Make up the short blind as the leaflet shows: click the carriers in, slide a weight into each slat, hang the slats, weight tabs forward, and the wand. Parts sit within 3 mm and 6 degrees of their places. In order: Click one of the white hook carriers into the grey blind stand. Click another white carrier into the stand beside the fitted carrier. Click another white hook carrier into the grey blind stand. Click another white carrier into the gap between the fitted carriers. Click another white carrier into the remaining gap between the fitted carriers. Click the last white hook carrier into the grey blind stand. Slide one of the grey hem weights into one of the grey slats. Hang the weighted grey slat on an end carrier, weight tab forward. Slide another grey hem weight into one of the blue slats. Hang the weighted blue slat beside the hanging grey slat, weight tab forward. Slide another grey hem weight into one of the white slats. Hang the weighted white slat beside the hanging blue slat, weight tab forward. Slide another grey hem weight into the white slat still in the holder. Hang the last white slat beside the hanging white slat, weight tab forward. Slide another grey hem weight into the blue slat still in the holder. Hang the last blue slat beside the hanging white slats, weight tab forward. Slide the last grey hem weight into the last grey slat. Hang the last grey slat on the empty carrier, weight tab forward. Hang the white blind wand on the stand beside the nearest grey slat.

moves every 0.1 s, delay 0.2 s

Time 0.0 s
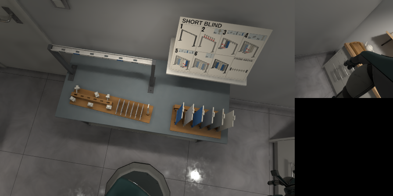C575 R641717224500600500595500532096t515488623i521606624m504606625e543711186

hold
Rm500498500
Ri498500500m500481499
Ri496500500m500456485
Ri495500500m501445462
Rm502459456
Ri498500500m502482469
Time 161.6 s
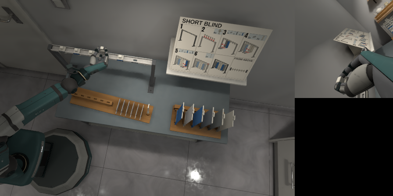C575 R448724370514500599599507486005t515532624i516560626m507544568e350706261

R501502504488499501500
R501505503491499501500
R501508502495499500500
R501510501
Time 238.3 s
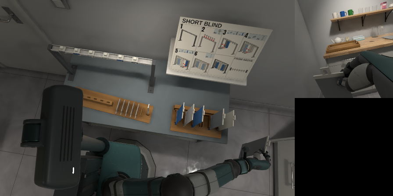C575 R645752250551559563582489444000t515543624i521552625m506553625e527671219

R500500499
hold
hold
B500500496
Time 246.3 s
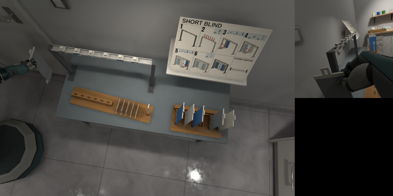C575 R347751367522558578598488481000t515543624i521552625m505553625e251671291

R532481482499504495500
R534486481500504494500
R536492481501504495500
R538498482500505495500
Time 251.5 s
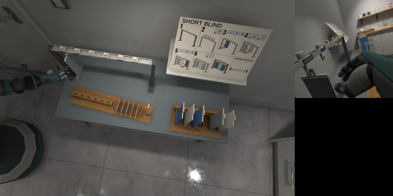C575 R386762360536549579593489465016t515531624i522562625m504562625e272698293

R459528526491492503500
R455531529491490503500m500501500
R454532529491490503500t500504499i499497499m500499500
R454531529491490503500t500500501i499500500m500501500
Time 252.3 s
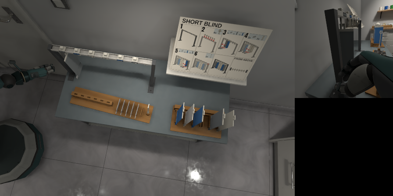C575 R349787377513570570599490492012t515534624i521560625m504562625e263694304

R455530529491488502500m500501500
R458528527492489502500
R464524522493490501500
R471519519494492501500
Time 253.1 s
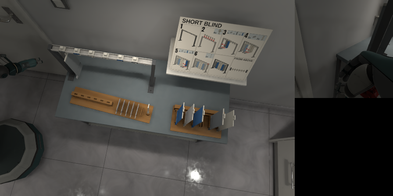C575 R318809395492584554598496521014t515532624i521562625m504561625e256701316

hold
hold
hold
hold
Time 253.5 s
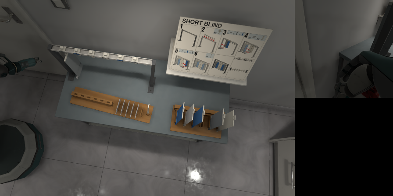C575 R317810396491584553597496522014t515532624i521562625m504561625e256701316

hold
B500500493
B500500480
R501500499 B500500464
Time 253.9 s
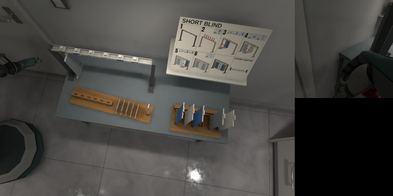C575 R317810396491584554597496522014t515532624i521562625m504561625e256701316

B500500450
R501500499 B500500439
B500500432
R500499499 B500500429
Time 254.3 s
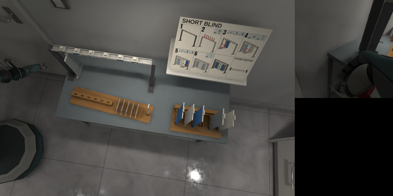C575 R333810379498584554599496510014t515532624i521562625m504561625e264701306

R500499499 B500500429
B500500433
R500500500 B500500440
B500500452
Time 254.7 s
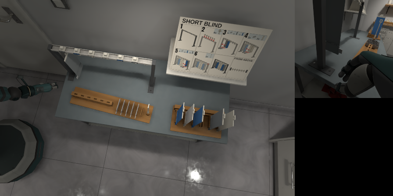C575 R354809350508584554600496492014t515532624i521562625m504561625e271701293

B500500465
R500500501 B500500480
B502500494
R499500501 B507500500
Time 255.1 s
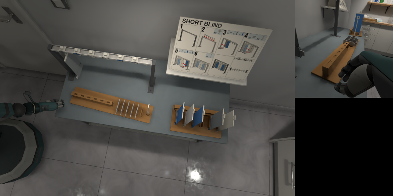C575 R367809323516584552597496476014t515532624i521562625m504561625e277701279

B515500501
B525500501
B534500501
B542500500
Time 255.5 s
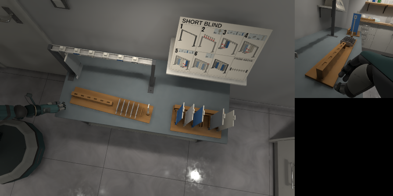C575 R371809322516584552597496476014t515532624i521562625m504561625e282701278

B548500500
B554500500
B560500500
B565500499
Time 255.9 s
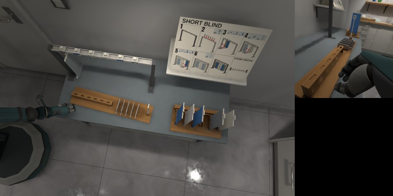C575 R389809318516584552597496476014t515532624i521562625m504561625e302701274

B568500499
B570500499
B571500500
B571500500
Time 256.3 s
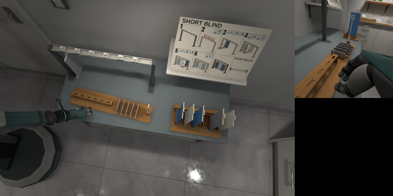C575 R414810314516584552597496476014t515532624i521562625m504561625e323701271

B570500500
B568500500
B564500500
B559500499
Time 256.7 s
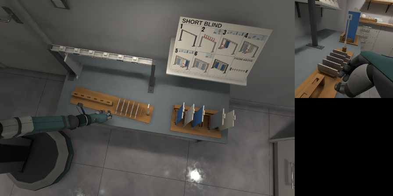C575 R447810308516584552597496476014t515532624i521562625m504561625e360701264

B554500499
B548500500
B541500500
B533500500
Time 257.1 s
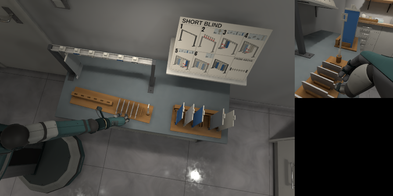C575 R472810303516584552597496476014t515532624i521562625m504561625e383701260

B524500500
B515500500
B507500500
hold
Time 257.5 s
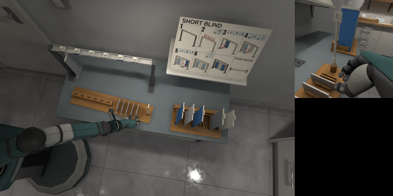C575 R484810301516584552597496476014t515532624i521562625m504561625e393701258

hold
hold
hold
R499510502
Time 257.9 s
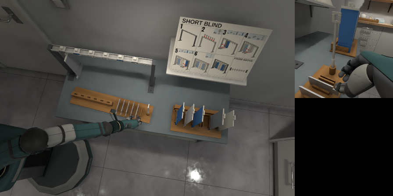C575 R485809301516584552597496476014t515532624i521562625m504561625e395701258

R498520505500499500500
R499523506
R500519504
R501515503
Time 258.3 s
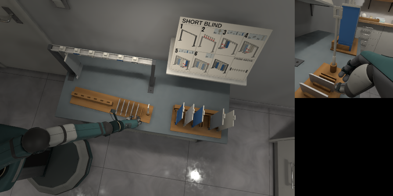C575 R485815302516584552597496477014t515532624i521562625m504561625e396706259

R501513503
R501508502500500500500
hold
hold
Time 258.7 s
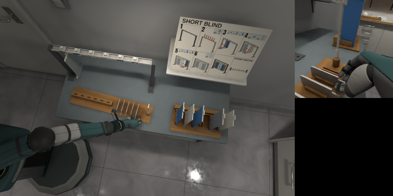C575 R485821304515584552597496477014t515532624i521562625m504561625e398711260

Rt500505500i500497500m500495500
hold
Ri500496500m500495500
Rt500504500i500496500m500495500
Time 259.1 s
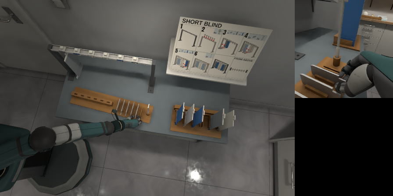C575 R485822304515584552597496477009t515535624i521560625m504558625e398711260

Rt500504500i500496500m500495500
Rt500504500i500496500m500495500
Rt500499500i500496500m500499500
Ri500496500
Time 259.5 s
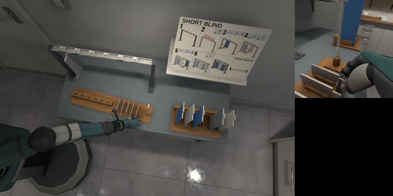C575 R485822304515584552597496477001t515538625i521555625m504553626e398711260

Rt501509497i500496498m501496498
Rt503528488i499487493m501490495
Rt505541477i498477487m501485492
Rt506543473i498473485m501483491
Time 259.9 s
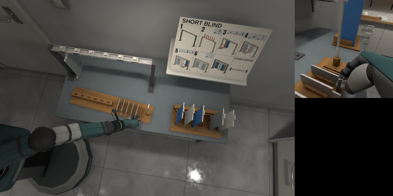C575 R485822304515584552597496477000t515539624i521553625m504552626e398711260

R500498500i498473484m501483490
R500493500
R499487500
R499482500
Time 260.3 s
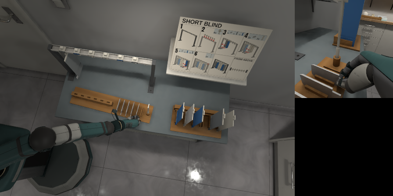C575 R485821304515584552597496477000t516541624i521553625m504552626e398711260

R499479501
R500475501
R500473500
R500476500
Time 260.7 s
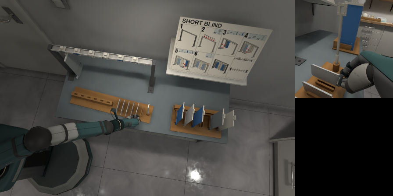C575 R485813304515584552597496477000t516541624i521553625m504552625e396705259

R499483500
R500491501
hold
R500500500
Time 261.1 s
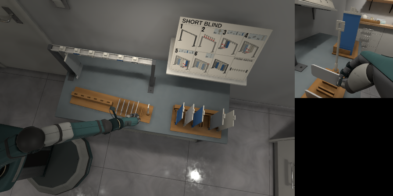C575 R485804304515584552597496477000t516541624i521553625m504552625e393698258

hold
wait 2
R490501495
R478501489500500499500
R466502482500500497500
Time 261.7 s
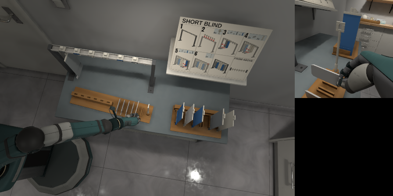C575 R485804304515584552597496477000t516541624i521553625m504552625e393698258

R457504477500500497500
R449508474499500497500
R446511473499500497500
R447514473499500498500
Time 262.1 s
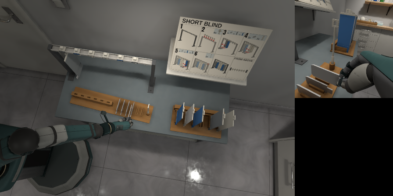C575 R469805295519583552597493477000t516541624i521553625m504552625e389689255

R451517475499500498500
R459516480
R468514484499500499500
R477511488
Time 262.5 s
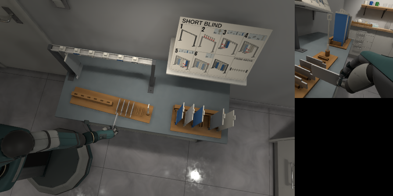C575 R450811284522583551597489477000t516541624i521553625m504552625e388687254

R484508492
R492504496500500500500
hold
hold
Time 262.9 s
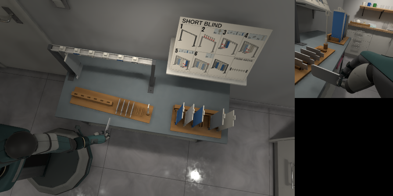C575 R439816278523584550596487476000t516541624i521553625m504552625e390690253

Rt505541475
hold
B505500500
B513500501
B524500501
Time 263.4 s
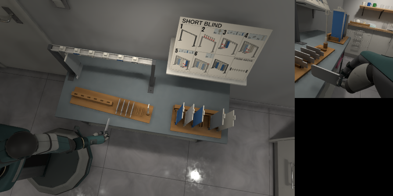C575 R439816278523584550596487476000t516541624i521553625m504552625e391690253

R501501500 B533500501
B541500502
B549500502
B556500502
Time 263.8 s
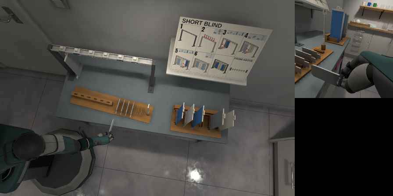C575 R448816277523584550596487477000t516541624i521553625m504552625e399690252

B561500503
B565500503
B568500503
B569500503
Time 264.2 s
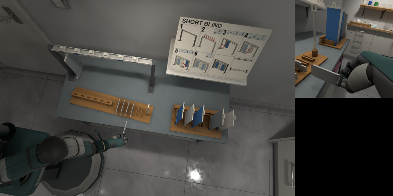C575 R474816273523584550597487477000t516541624i521553625m504552625e429690247

B570500503
B568500503
B566500503
B562500503
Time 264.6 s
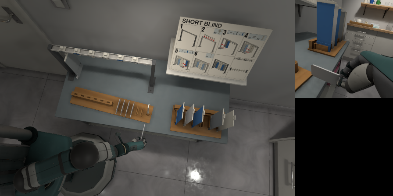C575 R499816270522584550597487478000t516541624i521553625m504552625e451690244

B557500503
B549500502
B541500502
B534500501
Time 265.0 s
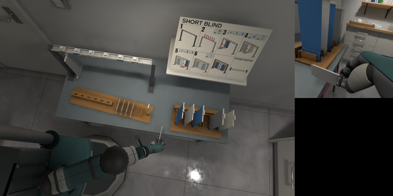C575 R528816266522584550597487479000t516541624i521553625m504552625e482690240

B525500501
B515500500
hold
hold
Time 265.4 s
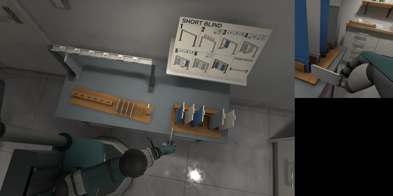C575 R540816265522584550597487479000t516541624i521553625m504552625e492690238

hold
hold
hold
hold
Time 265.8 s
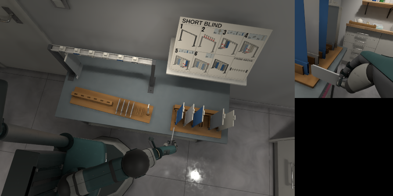C575 R541816265522584550597487479000t516541624i521553625m504552625e493690238

R501500500
R506503501
R510505503
R508504502
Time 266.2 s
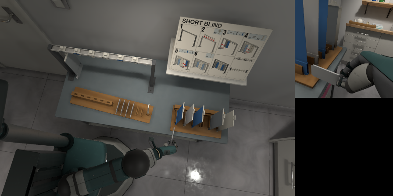C575 R542816265522584550597487479000t516541624i521553625m504552625e494690238

hold
hold
Rt505540475m502482489
R500500501
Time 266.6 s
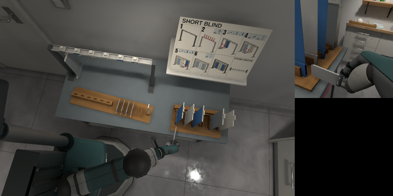C575 R544817265522584550597487479000t516541624i521553625m504552625e494691238

R501505505
R502509509500499500500
R503508510500498499500
R503504509
R502501508501499500500
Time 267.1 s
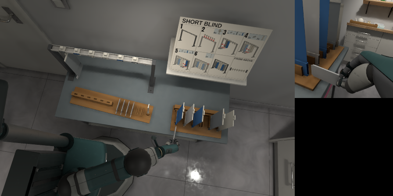C575 R545819267521584551597487480000t516541624i521553625m503552625e495693240

R503500508
R503500508500499500500
R502500507500499500500
R501500504
